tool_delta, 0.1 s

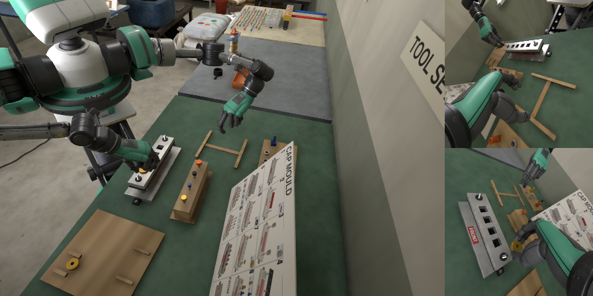R -221 576 497, 1 100 0, 93 -1 38, 22, tips 15 29 124, 24 65 125, 6 66 125, -10 43 56, -22 42 51. L 55 567 708, 0 100 1, 80 0 60, 63, tips 15 -8 125, 23 -85 126, 6 -86 126, -10 -40 66, -21 -39 59. Base. Camera 702, 3 70 72, 100 -4 0

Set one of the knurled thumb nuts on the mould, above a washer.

R551518499500500473486t501522493i498489497m500489496r500501500l500500500 L500500500500500500499t500500500i501499500m500500500r500500499l500500500 B500500500
